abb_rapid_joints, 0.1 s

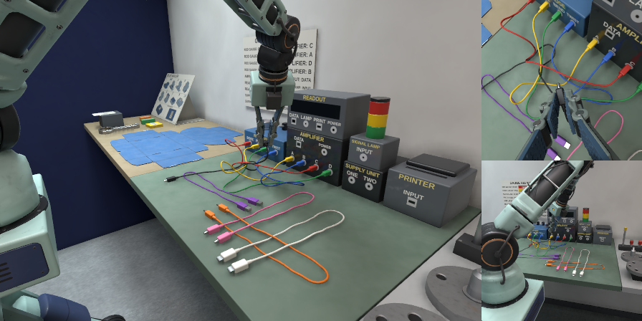R joints 50 47 62 94 -23 48 -46, 604 19 148, 21 38 -90, 85 -53 -2, 12. Torso joints 305. Base. Camera 131 -537 355, 54 77 -35, 81 -58 -3
MoveAbsJ [50.2,46.9,61.9,93.7,-23.5,48.4,-46.4], vmax, fine, tool0;
g_MoveTo 11.9;
Set_torso [304.5];
Set_base [0.0,0.0,0.0];

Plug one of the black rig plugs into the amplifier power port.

MoveAbsJ [45.2,41.1,52.6,93.3,-22.1,40.6,-27.3], vmax, fine, tool0;
g_MoveTo 0.1;
Set_base [0.1,0.0,0.0];
